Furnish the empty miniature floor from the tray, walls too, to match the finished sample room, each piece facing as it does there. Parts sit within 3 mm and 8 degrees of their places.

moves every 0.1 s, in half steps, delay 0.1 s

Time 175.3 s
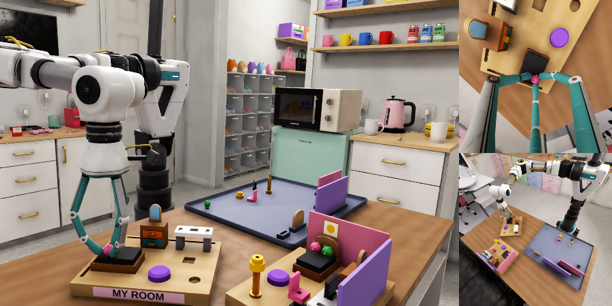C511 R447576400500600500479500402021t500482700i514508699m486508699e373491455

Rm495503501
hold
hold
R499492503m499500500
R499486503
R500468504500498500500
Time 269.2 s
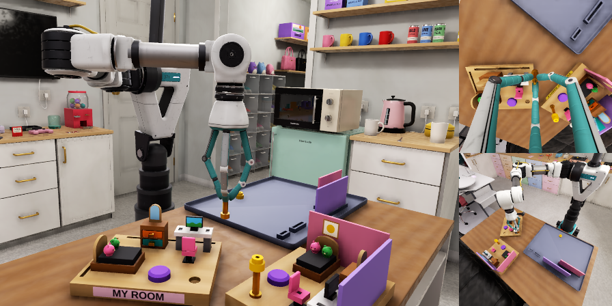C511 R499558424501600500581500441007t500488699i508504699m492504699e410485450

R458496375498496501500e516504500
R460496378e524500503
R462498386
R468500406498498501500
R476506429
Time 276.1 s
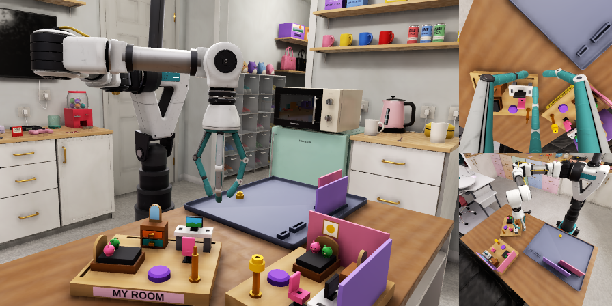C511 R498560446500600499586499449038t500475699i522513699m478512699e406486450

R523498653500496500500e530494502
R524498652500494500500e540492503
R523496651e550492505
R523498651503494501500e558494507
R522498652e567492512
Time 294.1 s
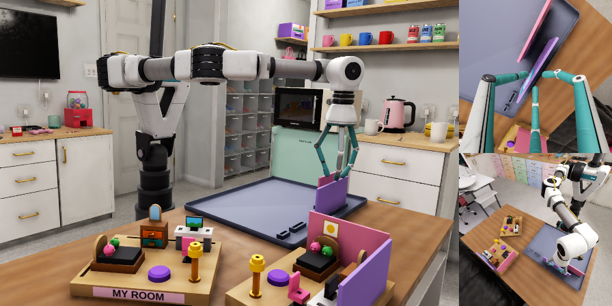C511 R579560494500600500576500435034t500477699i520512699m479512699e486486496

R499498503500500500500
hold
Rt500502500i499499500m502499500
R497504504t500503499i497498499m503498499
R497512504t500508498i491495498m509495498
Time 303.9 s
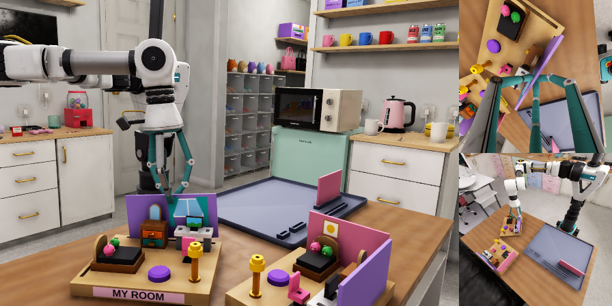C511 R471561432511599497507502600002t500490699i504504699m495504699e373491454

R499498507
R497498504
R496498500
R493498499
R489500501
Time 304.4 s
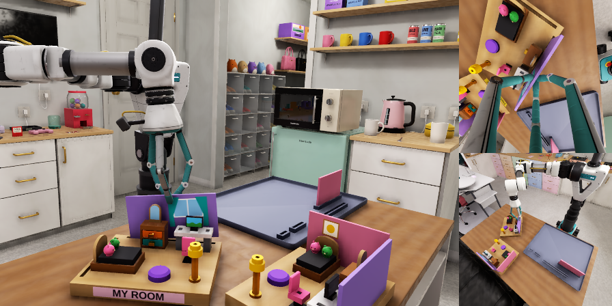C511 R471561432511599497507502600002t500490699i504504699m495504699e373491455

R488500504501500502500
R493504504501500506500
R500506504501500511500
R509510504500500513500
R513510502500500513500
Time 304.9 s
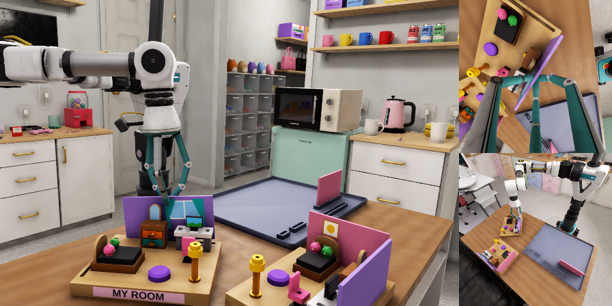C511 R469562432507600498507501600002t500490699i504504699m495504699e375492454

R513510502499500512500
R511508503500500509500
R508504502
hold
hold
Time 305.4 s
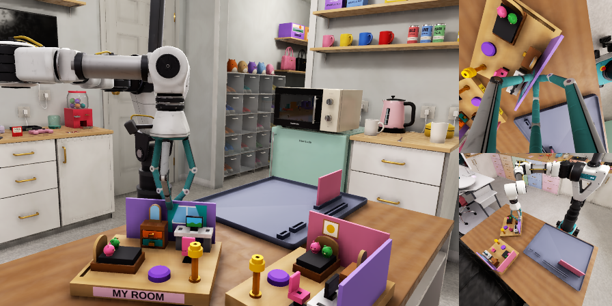C511 R471564432501600498507502600002t500490699i504504699m495504699e380492452

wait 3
Rt500498499i502501499m498501499
hold
Rt500498499i502501499
Rt500497500i502501500m497502500
Rt500496500i503502500m497502500
Rt500496501i504502501m496502501
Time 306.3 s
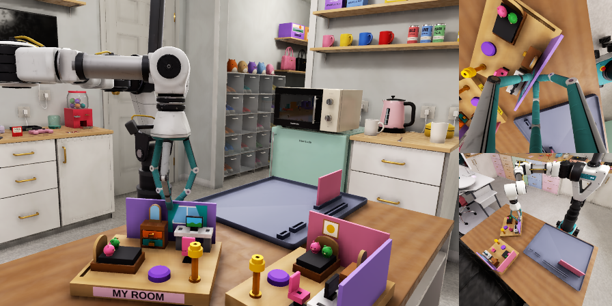C511 R471564432501600498507502600009t500486699i507506698m492506698e380492452

Ri505502501m495502501
Ri505502501m495502501
Ri505502500
Ri503501500m497501500
hold
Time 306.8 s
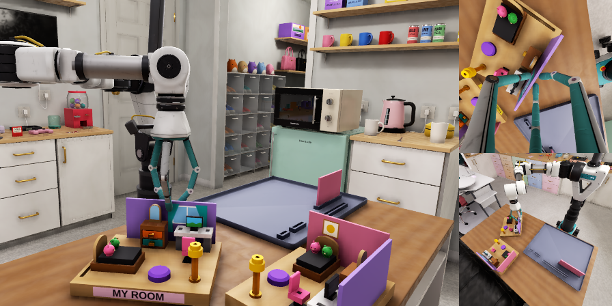C511 R471564432501600498507502600021t500482699i514509699m486509699e380492452

Rm499500500
hold
hold
hold
R499494503
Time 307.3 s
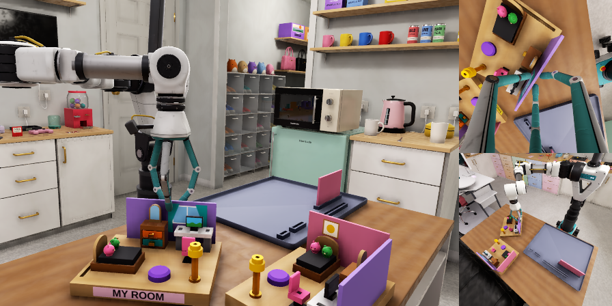C511 R471564432501600498507502600022t500482699i515509699m485509699e380492452

R499492503
R499488503
R500484504
R500480504
R502476504
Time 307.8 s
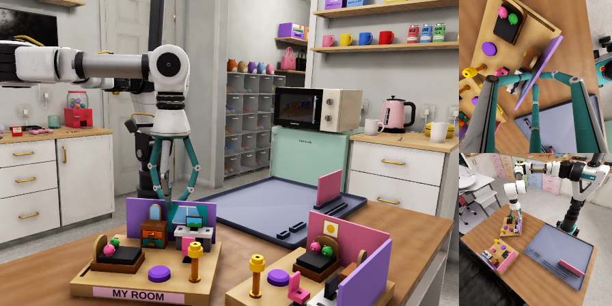C511 R471563432501600498507502600022t500482699i515509699m485509699e380491452

R505472504500498500500
R516458514500494500500
R531448529500488500500
R559450550500482500500
R582464570498476501500e573482488
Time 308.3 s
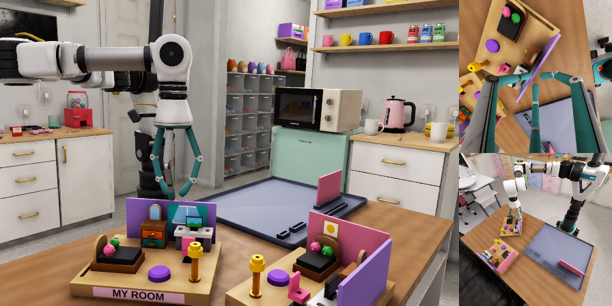C511 R474556434501600499503501600022t500482699i515509699m485509699e384489452

R601478584498474501500e594482489
R611488593500474500500e606486491
R615494597501474502500e611490495
R616496599502472499500e618492501
R618498598500472500500e621496506
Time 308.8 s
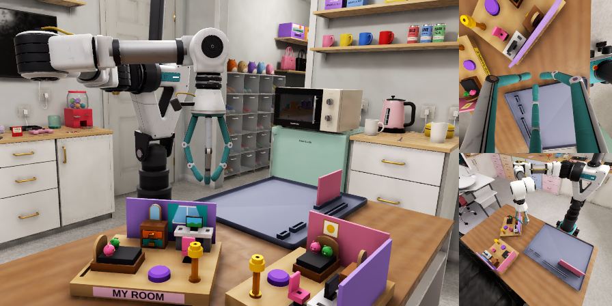C511 R494553450501600498486502599022t500482699i515509699m485509699e405486450

R616498599500472500500e622498512
R616498599500474500500e619496518
R616496599502474499500e622496526
R616496599502474499500e622496533
R616498599500472500500e624498541
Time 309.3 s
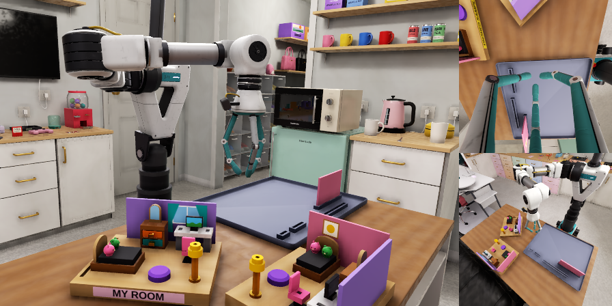C511 R517553469500600499468501595022t500482699i515509699m485509699e429484454

R618498598500472500500e623500548
R618498598500472500500e623500557
R618498598500474500500e620504563
R616498599499474498500e617500571
R616498599499472498500
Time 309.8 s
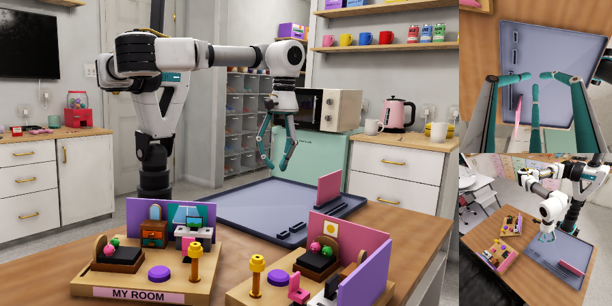C511 R543553489500600499450500586022t500482699i515509699m485509699e455484465

R616496599499472498500
R616498599502472499500
R617498596502474499500
R614498596499474498500e604502619
R611498593499474498500
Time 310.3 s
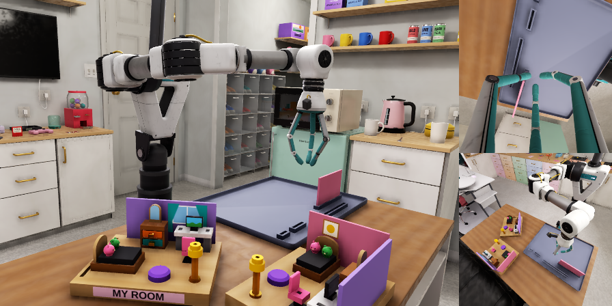C511 R566553507500600500435499576022t500482699i515509699m485509699e477485485

R597498584499474498500
R581498572499476498500
R557500551499482498500
R535504531499488498500
R517516516
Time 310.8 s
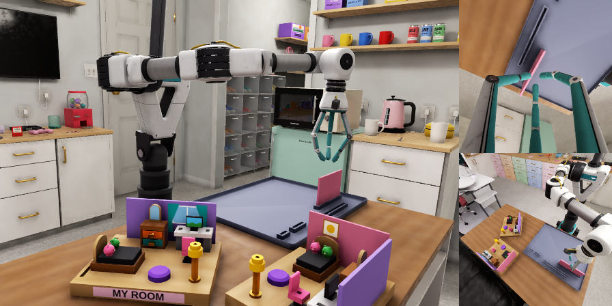C511 R581553519500600500425500566022t500482699i515509699m485509699e490485505

R506528508
R500536504
R499534503
R498524501
R499516503
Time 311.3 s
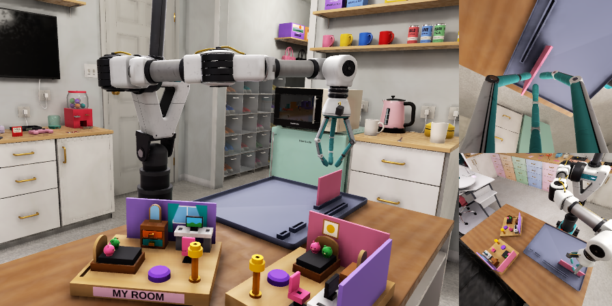C511 R583558520500600500424500564022t500482699i515509699m485509699e491489506

hold
hold
hold
R496498502
hold
hold
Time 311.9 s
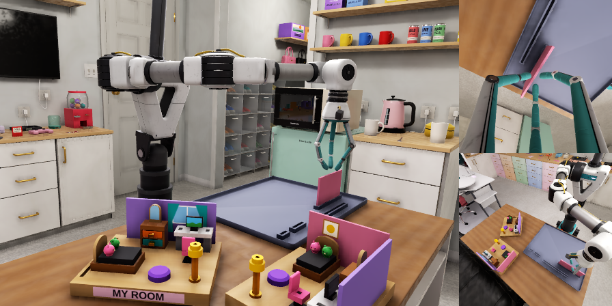C511 R583560521500600500424500564022t500482699i515509699m485509699e491490506

hold
hold
hold
hold
R496498502
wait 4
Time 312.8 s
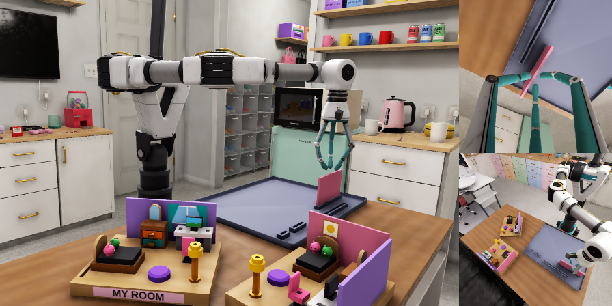C511 R583560520500600500424500564022t500482699i515509699m485509699e491490505

R499506503t500496500i504502500m497502500
R497514504
R497528504e503512505
R496538502e501516502
R496536502
R496528502
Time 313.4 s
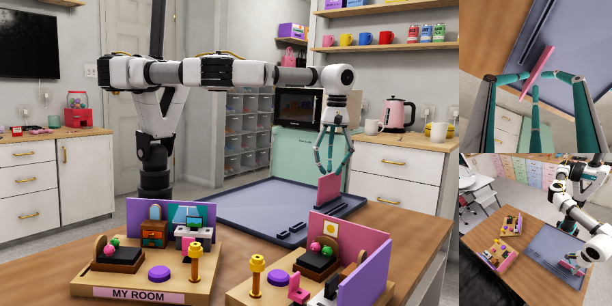C511 R582566520500600500424500564030t500478699i519511699m482511699e491492505

hold
hold
hold
hold
Rt500505500i496498500m504498500
R499498503
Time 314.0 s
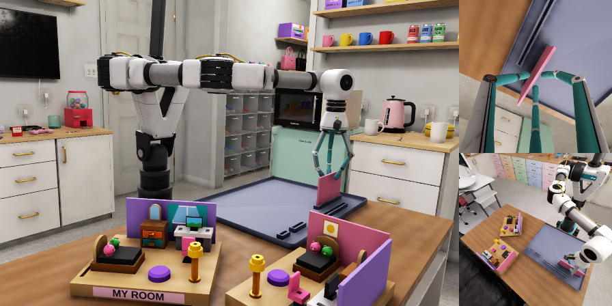C511 R582568520500600500424500564028t500479699i518510699m482511699e491493505

Rt500505500m504498500
Rt500505500i497498500m504498500
Rt500505500i497498500m503498500
Rt500505500i497498500m503498500
Rt500505500i497498500m503498500
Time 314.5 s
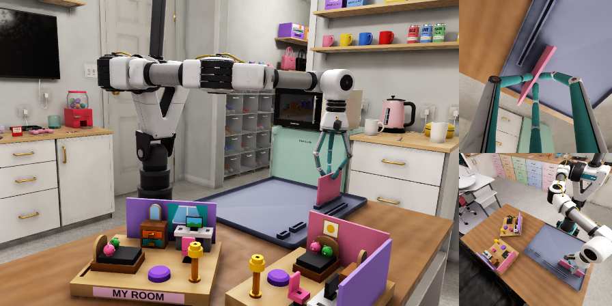C511 R582568520500600500424500564014t500488699i512507699m488507699e491493505

Rt500505500i497498500m503498500
Rt500500499i496498500m504498500
Rt500499500i496497500m499500500
Ri496497500
Ri496497500
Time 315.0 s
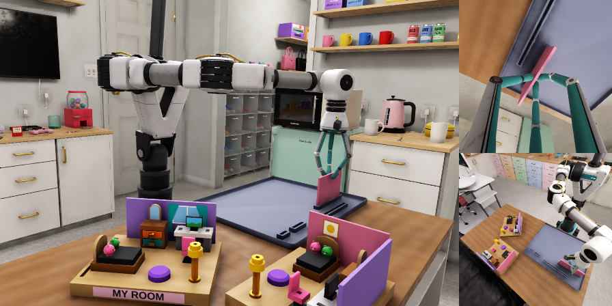C511 R582568520500600500424500564009t500488700i508505700m490506699e491493505

Ri499499500m500499500
Rt500506498i495496498m506496498
Rt500511496i491493495m512493496
Rt500510496m510494496
R498494501t500510496i493493496m506495497
R498488501t500509497m504495498
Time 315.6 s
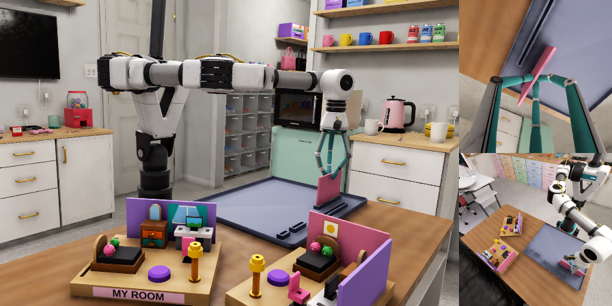C511 R582568520500600500424500564003t500490699i504504699m494505698e491493505

R498472501i494492497m504494498
R496452502
R494432501500504500500
R489420497501508502500
R476414485500518500500
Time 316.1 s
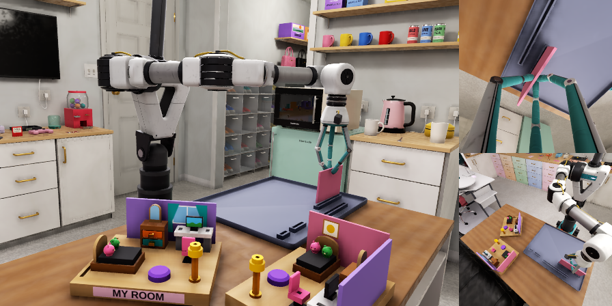C511 R582560520500600500424500565003t500490699i504504699m494504698e490488504

R456412469502528499500e468452444
R433412452502538499500i495491497m504494498e449450416
R415412439502544499500e431452401
R404412431502548499500e418452397
R400412427502548499500
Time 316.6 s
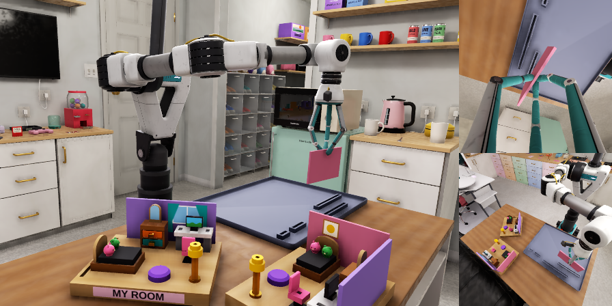C511 R572544513501600501440500580003t500490699i504504699m494504698e479479489

R397410426502548499500i495491497m503494498
R397412426502548499500
R398412427502548499500
R398412427502548499500e403460434
R398412427500548500500i496491497m502494499e404458442
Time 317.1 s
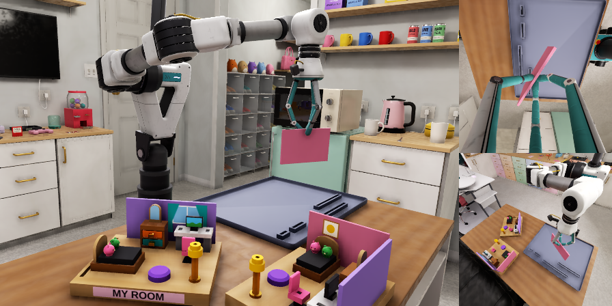C511 R552527498503600501469500595003t500490699i504504699m494504698e460471472

R398414427500548500500
R399426429500548500500
R398446427500548500500e399478454
R400464426500548500500e398484457
R398480427500550500500
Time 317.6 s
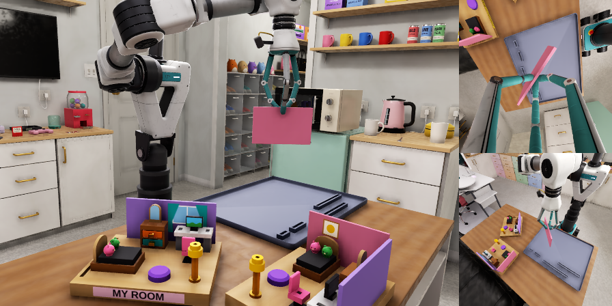C511 R532513483505600500501500600003t500489699i505504699m494504698e440464462

R399488429499550498500
R399496429499548498500
R400498426499548498500
R400498426499548498500
R401496428499548498500e397512480
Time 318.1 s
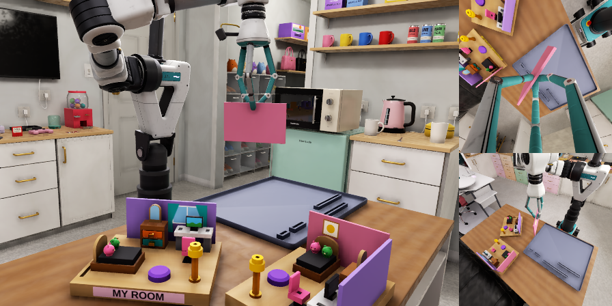C511 R512512468506600498534500594003t500489699i505504699m494504699e419466455

R399496429499548498500e395510486
R399496429499548498500
R399498429500548500500
R399498429498548501500
R401498428498550501500
